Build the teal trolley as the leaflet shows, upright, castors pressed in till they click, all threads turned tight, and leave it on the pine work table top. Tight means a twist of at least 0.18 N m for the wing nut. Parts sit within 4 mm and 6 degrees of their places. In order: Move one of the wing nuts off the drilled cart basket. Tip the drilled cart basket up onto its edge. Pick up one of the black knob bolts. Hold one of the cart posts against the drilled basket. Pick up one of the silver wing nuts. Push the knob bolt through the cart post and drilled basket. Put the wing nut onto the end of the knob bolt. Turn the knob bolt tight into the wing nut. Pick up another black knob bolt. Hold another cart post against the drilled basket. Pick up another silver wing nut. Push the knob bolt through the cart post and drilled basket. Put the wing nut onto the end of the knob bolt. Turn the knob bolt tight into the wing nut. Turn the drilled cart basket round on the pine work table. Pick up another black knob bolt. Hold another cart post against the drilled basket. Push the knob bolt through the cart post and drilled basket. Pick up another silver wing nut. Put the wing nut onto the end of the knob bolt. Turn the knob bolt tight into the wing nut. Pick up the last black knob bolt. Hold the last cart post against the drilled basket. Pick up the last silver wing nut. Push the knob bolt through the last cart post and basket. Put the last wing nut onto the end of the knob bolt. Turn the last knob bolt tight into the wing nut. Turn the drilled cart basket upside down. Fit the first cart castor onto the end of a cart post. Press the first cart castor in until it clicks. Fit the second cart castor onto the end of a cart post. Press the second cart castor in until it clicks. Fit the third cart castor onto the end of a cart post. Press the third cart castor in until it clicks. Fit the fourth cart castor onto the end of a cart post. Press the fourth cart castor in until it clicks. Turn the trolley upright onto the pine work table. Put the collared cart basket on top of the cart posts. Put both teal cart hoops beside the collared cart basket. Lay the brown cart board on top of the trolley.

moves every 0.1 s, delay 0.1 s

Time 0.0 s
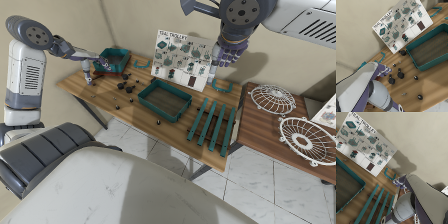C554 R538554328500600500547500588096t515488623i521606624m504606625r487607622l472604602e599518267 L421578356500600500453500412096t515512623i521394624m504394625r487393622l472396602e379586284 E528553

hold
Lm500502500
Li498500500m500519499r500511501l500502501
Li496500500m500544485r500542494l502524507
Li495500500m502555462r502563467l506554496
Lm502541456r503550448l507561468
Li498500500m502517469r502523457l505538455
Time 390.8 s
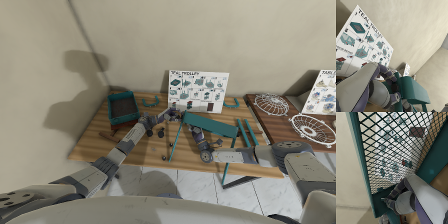C550 R528636346422455544536526590000t515539624i516553626m506545565r490542558l478541553e606598278 L518633350593500463464522410027t516475624i524432625m506433625r490459561l479461555e433628273 E505549

L500500500482500507500r500500502l500500502
L500500500472500512500r500500502
L500500500466500514500r500500502l500500502
L501500499462500515500r500501501l500500502e459466531
L501500499461500516500r500501501
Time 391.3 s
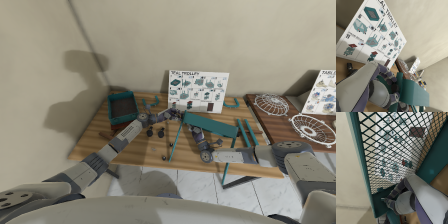C550 R528636346422455544536526590000t515539624i516553626m506545565r490542558l478541553e606598278 L518633350593500463463481409026t515474624i524433625m506433625r490459565l478461558e420622277 E505549

L499500501465500515500r500501501
L499500501471500512500
L499500501481500508500
L499500501492500504500
hold
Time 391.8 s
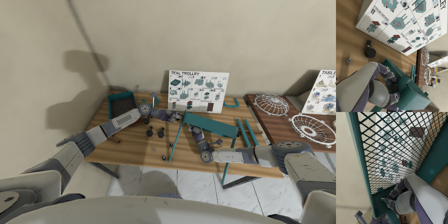C550 R528636346422455544536526590000t515539624i516553626m506545565r490542558l478541553e606598278 L518633350593500463474428436026t515474624i524433626m506433625r490460566l478461559e410606292 E505549

hold
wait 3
L501499499
hold
hold
Lt500499500i500502500
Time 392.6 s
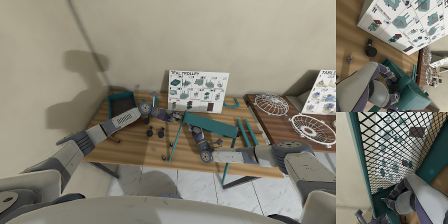C550 R528636346422455544536526590000t515539624i516553626m506545565r490542558l478541553e606598278 L518633350593500463475427437026t515474624i524433626m506433625r490460566l478461559e410605293 E505549

Lt500495500i500506500m500504501
hold
Lt500495500i500506500m500505500
Lt500501500i500506500m500506500
Li500506500m500506500
Lt500498499i499502499m500501499
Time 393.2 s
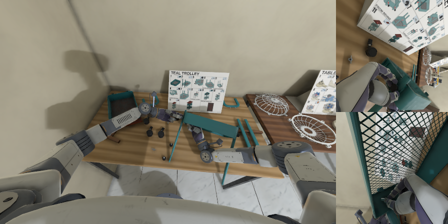C550 R528636346422455544536526590000t515539624i516553626m506545565r490542558l478541553e606598278 L518633350593500463475427437017t515471625i524440626m506438626r490460566l478461559e410605293 E505549

L500499500t501489497i499503498m500502498r500500499
Lt502482495i499505497m500504497r500500497l501500497
Lt502480494i498508497m500507497
Lt502482495i498509497r500500497
Lt502483495m499508497r500500497l501499498
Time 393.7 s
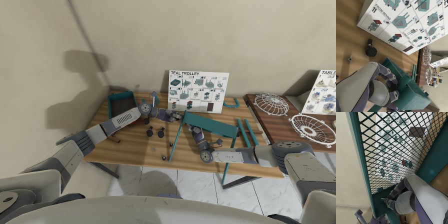C550 R528636346422455544536526590000t515539624i516553626m506545565r490542558l478541553e606598278 L518633350593500463475427437014t515469624i524441625m506439625r490460564l479461557e410605293 E505549

Lr500500497l501499498
Lr500500497l500499498
hold
Lr500499497l500500498
hold
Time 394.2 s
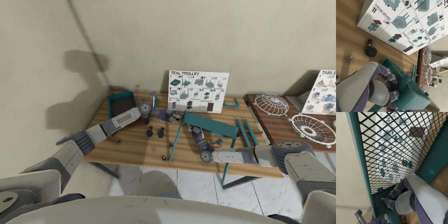C550 R528636346422455544536526590000t515539624i516553626m506545565r490542558l478541553e606598278 L518633350593500463475427437014t515469624i524441625m506440625r490460559l479460554e410605293 E505549

Ll500499498
Lr499499498
hold
Rt502510496i502488495m500499500
Rt503515494i503483493r500501499l501500499 Lr500498499l500499499
Ri503482493m500500499
Rt503515494m500501498r500501498
Rl500500499
